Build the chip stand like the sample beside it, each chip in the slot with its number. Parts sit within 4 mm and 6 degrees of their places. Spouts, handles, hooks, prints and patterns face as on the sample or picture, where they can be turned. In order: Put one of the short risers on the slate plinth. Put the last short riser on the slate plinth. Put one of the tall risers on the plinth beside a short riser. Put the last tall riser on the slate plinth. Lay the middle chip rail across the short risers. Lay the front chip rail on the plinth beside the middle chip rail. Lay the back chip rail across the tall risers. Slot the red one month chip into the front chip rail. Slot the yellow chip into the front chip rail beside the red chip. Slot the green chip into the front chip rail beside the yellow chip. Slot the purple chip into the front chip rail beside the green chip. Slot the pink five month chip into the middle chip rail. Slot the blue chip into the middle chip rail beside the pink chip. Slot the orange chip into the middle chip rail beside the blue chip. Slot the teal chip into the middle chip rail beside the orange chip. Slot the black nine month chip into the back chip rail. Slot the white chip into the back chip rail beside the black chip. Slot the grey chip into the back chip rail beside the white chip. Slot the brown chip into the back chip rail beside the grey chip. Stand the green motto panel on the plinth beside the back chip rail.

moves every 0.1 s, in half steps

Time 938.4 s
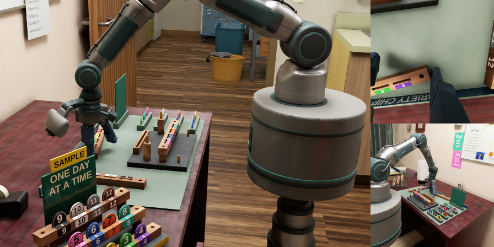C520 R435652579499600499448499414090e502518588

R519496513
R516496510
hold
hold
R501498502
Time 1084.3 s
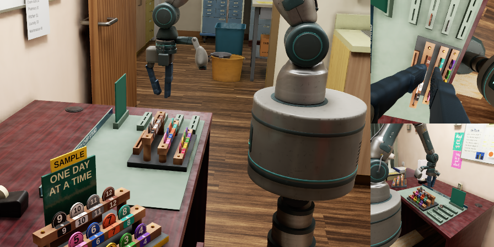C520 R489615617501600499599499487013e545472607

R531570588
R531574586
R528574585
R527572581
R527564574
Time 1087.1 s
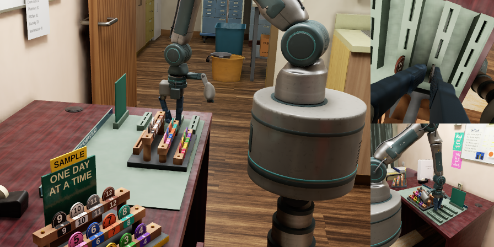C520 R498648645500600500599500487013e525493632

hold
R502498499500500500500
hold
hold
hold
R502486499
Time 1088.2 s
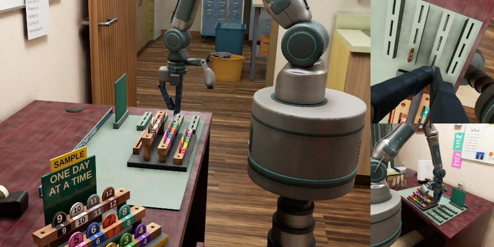C520 R496633641500600500599500487002e533484626

R471424420
R466442404
R463460394
R461474392
R463490394
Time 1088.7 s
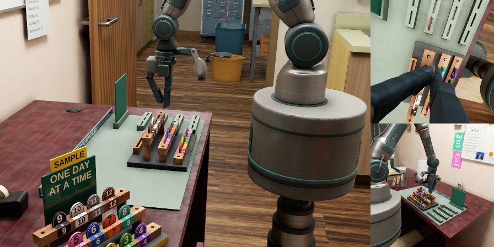C520 R487622616500600501599500487002e538477609

R466504404
R476516432
R488522463
R497516487
hold
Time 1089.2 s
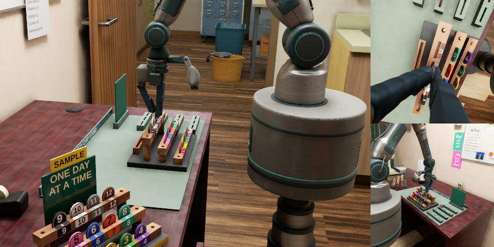C520 R482626604501600500599500487002e533480602

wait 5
R501498502
hold
hold
hold
R501500502
R501504502
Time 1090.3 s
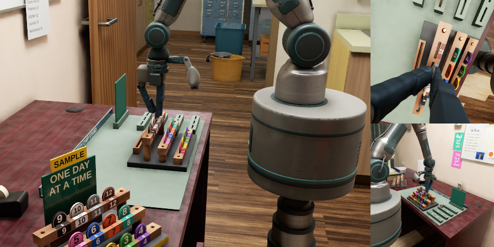C520 R482626604500600500599500487002e533480602

R501506502
R500508500
R502510499
R503510500
R503510500500502500507
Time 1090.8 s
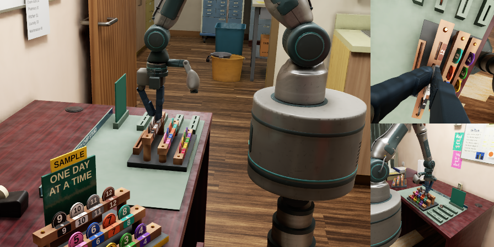C520 R482629604500600500599500487002e531482602

R503510500
R503506500
hold
R501498502
hold
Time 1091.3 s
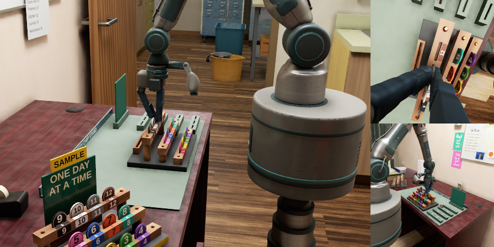C520 R482630604500600500599500486002e529482602

hold
hold
R503498500
hold
hold
R503498500500500500510
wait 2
R506498501500500500505
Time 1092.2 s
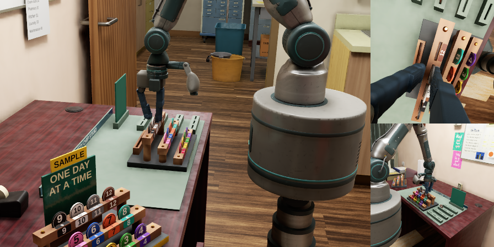C520 R482630604501600500599499486016e529483602

hold
hold
hold
hold
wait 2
R503484500
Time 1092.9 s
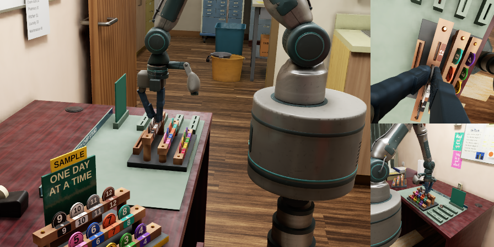C520 R483630604501600500599499486006e530482602

R503468500
R503442500
R503422503498500501507
R501406514
R501410527500500500500
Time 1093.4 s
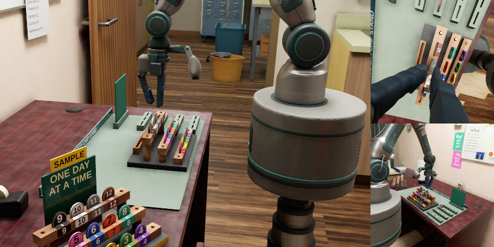C520 R483615605500600500599500486013e541475602

R503440544
R502476560
R502518576
R501546584
R503566583
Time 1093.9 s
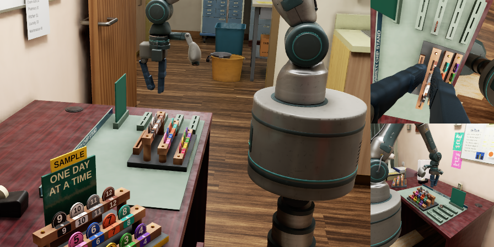C520 R483612621500600499599500486013e543474609

R503574580
R503578577
R502578576
R502574568
R504566562
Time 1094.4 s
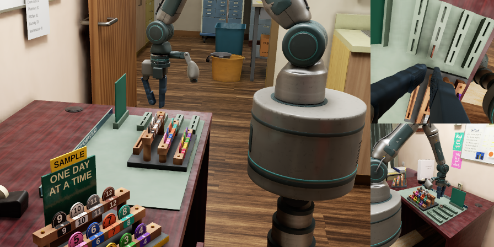C520 R483631640501600499599499486013e530486623

R503548544
R501530527
R500512510
hold
R502498499
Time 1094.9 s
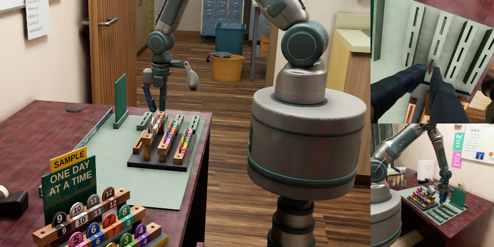C520 R483639647500600499599500486013e526491628

R502498499500498500500
hold
hold
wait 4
R503498497
hold
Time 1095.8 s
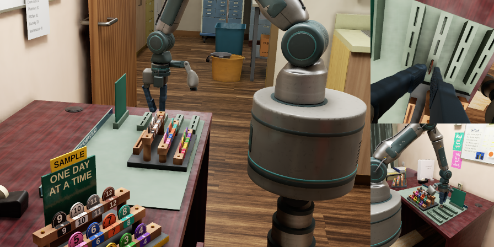C520 R483639647500600499599500487013e526491628

hold
hold
R500506500
R499516498500502500500
R499530498
R499538498
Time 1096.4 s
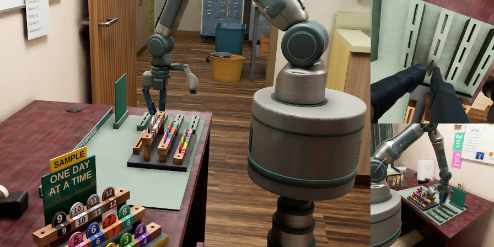C520 R483643647501600499599499486013e524494629

R500534500
R500524500
R500510500
hold
hold
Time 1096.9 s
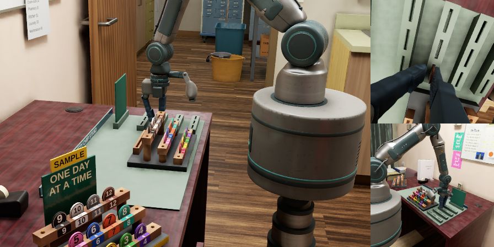C520 R482648647500600499599499486013e521498631

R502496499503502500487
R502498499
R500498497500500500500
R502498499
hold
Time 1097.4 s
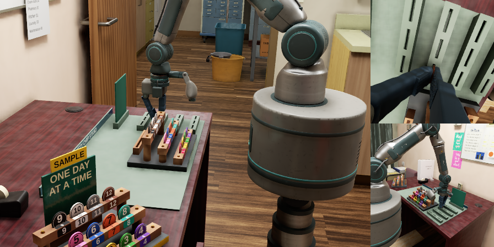C520 R482648647501600500599499486002e521498630

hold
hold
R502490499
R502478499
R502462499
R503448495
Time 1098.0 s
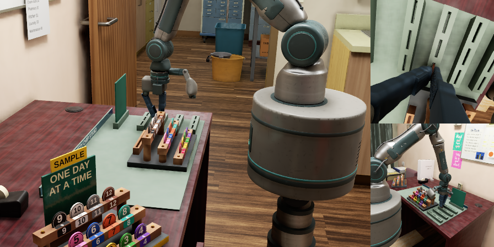C520 R482645647500600500599500486003e523495630

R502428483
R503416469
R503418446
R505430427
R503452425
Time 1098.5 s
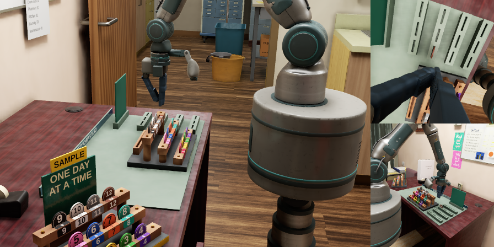C520 R483626637500600500599500486000e533482620

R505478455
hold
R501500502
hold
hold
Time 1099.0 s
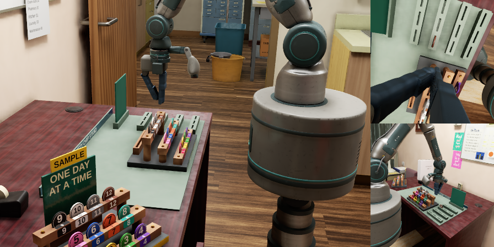C520 R483624631501600500599499486000e535480616

R502498506
R501502517500500500513
R502520534
R502542550
R503560557500502500500
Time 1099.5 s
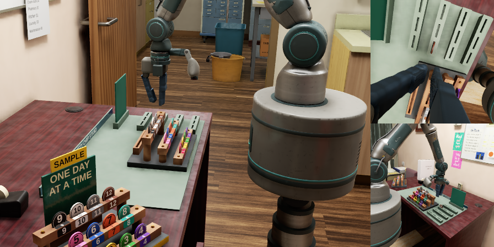C520 R483628637501600500599499486013e532483621

R503562554
R503548539
R502530524
R500512510
R501502502
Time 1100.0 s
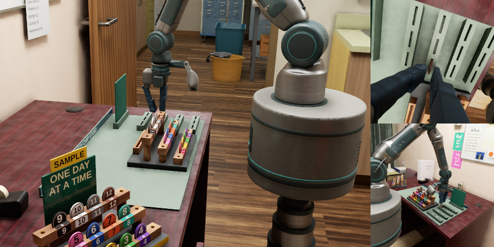C520 R483639647501600500599499485013e526491628

R502498499
hold
hold
R502506499
R502516499
R499530498
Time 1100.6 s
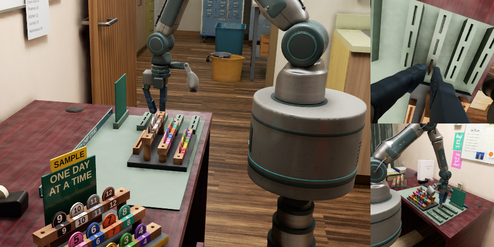C520 R483641647501600500599499485013e525492629

R497538500
R497536500
R500524500
R502510499
hold
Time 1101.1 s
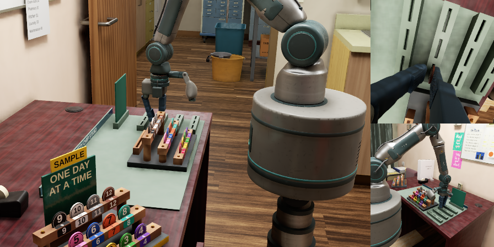C520 R482648647501600500599499485013e520498630

hold
R502496499501500502487
hold
R502498499500500500500
hold
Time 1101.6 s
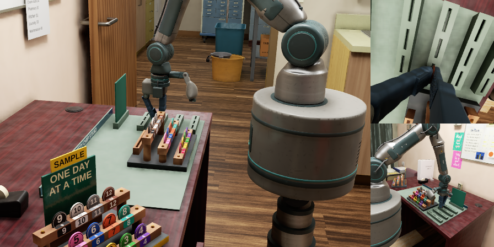C520 R482648647500600500599500485002e521497630

hold
hold
R502488499
R502478499
R502462499
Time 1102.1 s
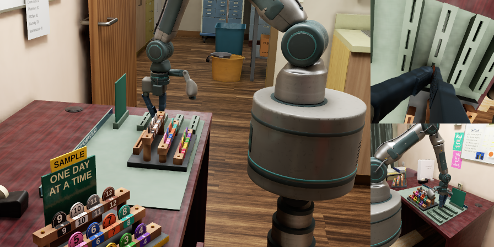C520 R482646647500600500599500485002e522496630

R502450496
R503428485
R503416469
R503416446
R505430427499498498500
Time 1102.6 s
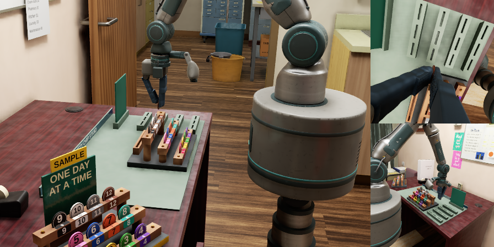C520 R483628639500600501599500485002e531484622

R505448411
R505466405
R505486408
R504502419
R503514446498498501500
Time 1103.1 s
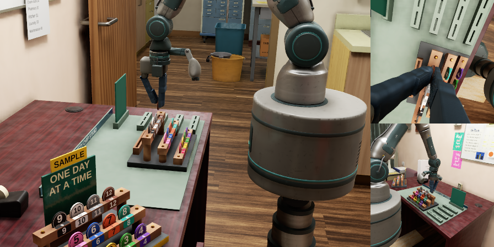C520 R483623617501600501599499486002e536479609

R504520473
R504514492
hold
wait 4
R501498502
hold
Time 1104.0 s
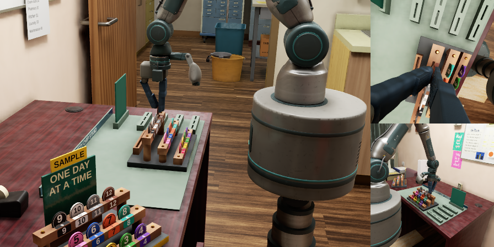C520 R484625615500600500599500487002e534480608

R501498502
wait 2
R503500500
R503504500
R501508502
R501510502
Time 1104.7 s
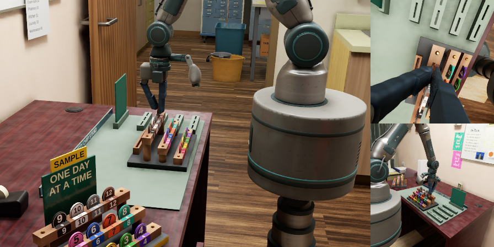C520 R483627616500600500599500487002e533480608

R503510500
R503508500
R502510499500500500507
R500510500
R502506499
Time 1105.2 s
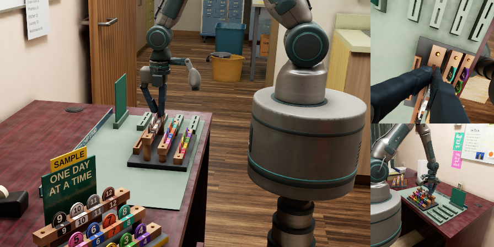C520 R484630616501600500599499487002e531482609

hold
hold
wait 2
R503500500500500500510
hold
R503498500500500500503
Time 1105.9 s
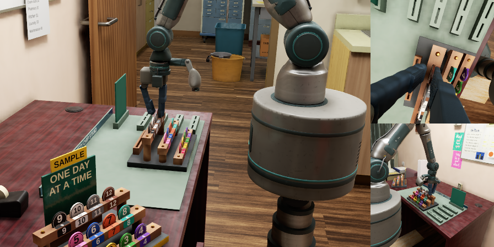C520 R484630616500600500599500487016e530482609

R506496501
hold
hold
hold
hold
hold
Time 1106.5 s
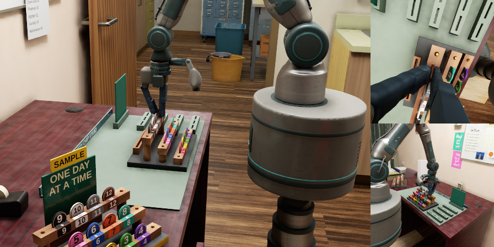C520 R484630616501600500599500487006e531482609

R503484500
R502468499
R502440499
R503420495500500500503
R500408482504500499500
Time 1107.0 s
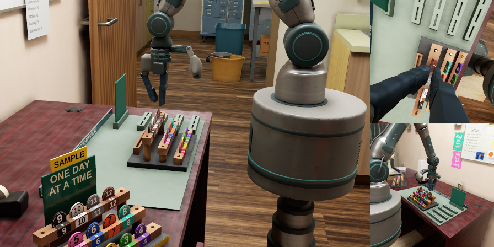C520 R484617615500600500599500487006e538477607

R497416464507500499500
R492446439509500498500
R490480421509500498500
R490516408509500498500
R487538405507500499500
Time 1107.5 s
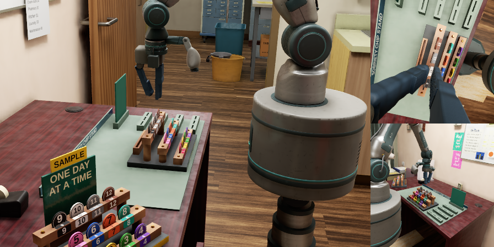C520 R481611597502600509599500486009e544473597

R489550411506500498500
R492548421504500499500
R496538444503500500500
R499526467
R501512489
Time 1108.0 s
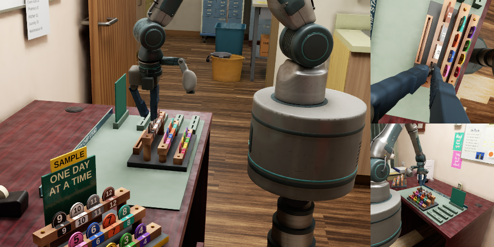C520 R479621582502599513599499486009e534480587

hold
R501498502
hold
hold
R501502502
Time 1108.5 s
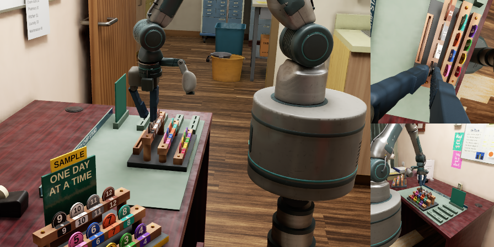C520 R479621582502599512599499486009e534480586

R503508503
R503516503
R503524503
R501528502
R501526502
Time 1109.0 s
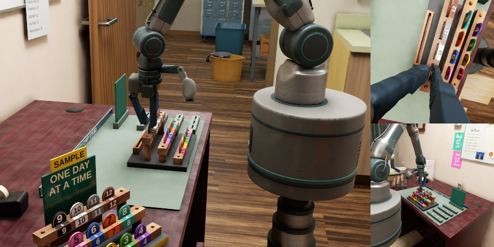C520 R479627582502599512599499486009e530483586

R503518500
R503512500
hold
hold
R501498502
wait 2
R501498502
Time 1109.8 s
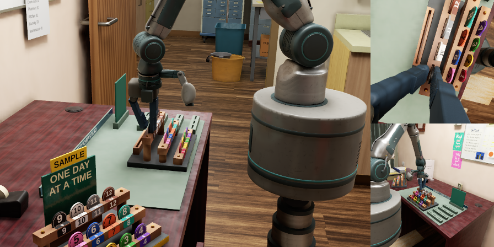C520 R479630582502599512599499486009e528485585

R498498501498500501491
hold
hold
hold
hold
hold
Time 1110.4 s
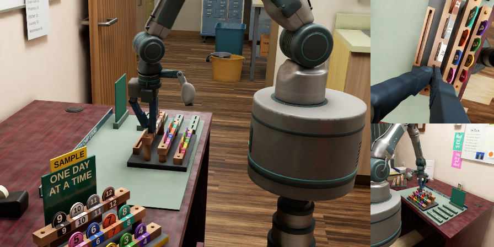C520 R479630582502599511599500486002e528485586

R501496502498500501500
R501494502496500501500
R501496502490500500500
R501496502487500503500
R501498502487500503500
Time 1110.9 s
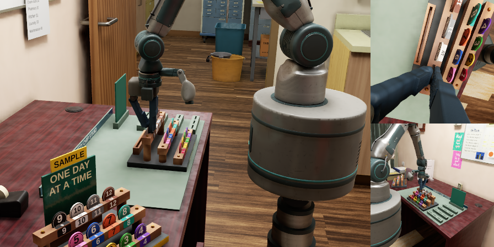C520 R479629582501600505599499486002e528484588

R501496502487500503500
R500498500486500501500
R500496500485500504500
R501496502485500504500
R501496502487500503500
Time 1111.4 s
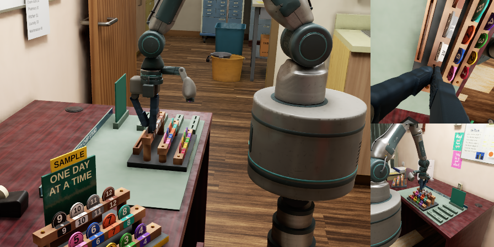C520 R479629582499600492599500486002e529483592

R501498502488500502500
R500500500491500502500
hold
hold
hold
R503498500500500500500
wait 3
R501496502500500500507
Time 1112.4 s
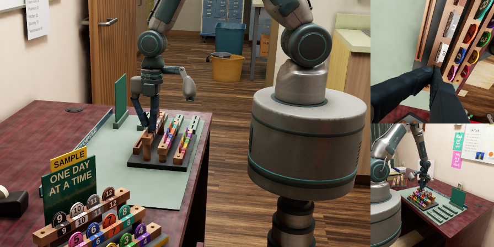C520 R479630582499599488599499486002e528484594

hold
R501498502500500500510
R501498502500500503500
R503498500
R503496500
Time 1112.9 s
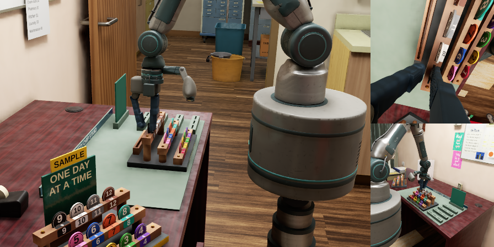C520 R479630582499599487599500486016e529483594

R506496501
R506496501500500500492
hold
R501498502
hold
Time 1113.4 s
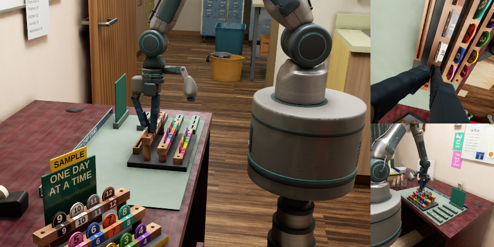C520 R479629582499599488599500486006e529483594

hold
hold
R503484500
R503468500
R504440502
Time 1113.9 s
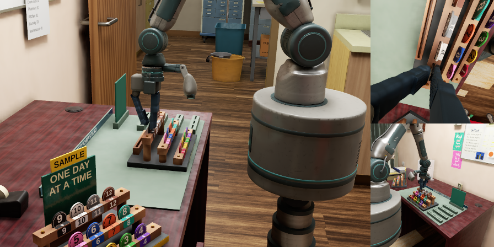C520 R479627582499599488599500486006e531482594

R508418506500500500503
R517414517
R528428528504500499500
R545466546509500498500
R558502559510500497500
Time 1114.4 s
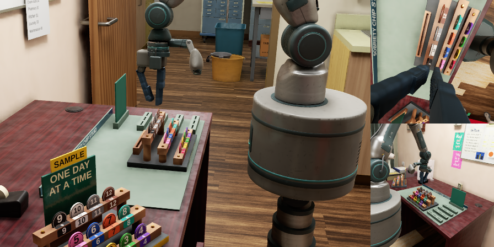C520 R484610587499600490599500486008e546472597

R564538566515500496500
R563556568519500498500
R564568566520500496500
R562570563520500496500
R556568560517500496500
